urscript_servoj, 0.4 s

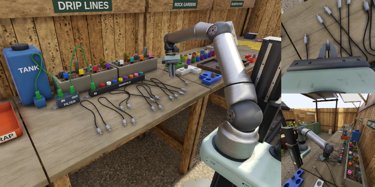R joints 127 45 28 70 -14 93 10, -150 -504 64, 18 37 -91, 93 -36 4, 12. Torso joints 382. Camera 695 148 495, -58 -66 -48, -75 66 2
servoj([2.2192, 0.7788, 0.4855, 1.2294, -0.2376, 1.6188, 0.1777])
rq_move(227)
set_torso([0.382])

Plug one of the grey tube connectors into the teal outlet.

servoj([2.2215, 0.5566, 0.5371, 1.5094, -0.2420, 1.0901, 0.1820])
rq_move(255)
